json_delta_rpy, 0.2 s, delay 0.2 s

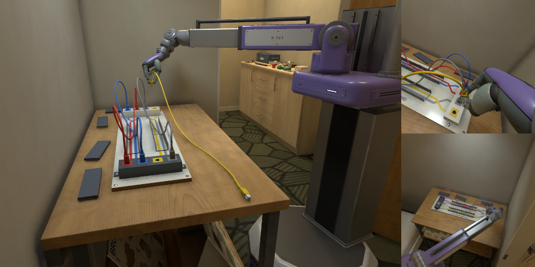R 646 -430 152, 7 37 -93, 99 -17 1, 0, tips 15 41 121, 16 64 122, 7 33 70, -8 29 64, -17 31 57. Base. Camera 947 765 349, -38 -86 -35, -91 41 0

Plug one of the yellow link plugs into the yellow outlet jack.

{"arm": {"position": {"x": 0.5, "y": 3.3, "z": -27.9}, "rotation": {"roll": 6.7, "pitch": -1.9, "yaw": -0.3}}}
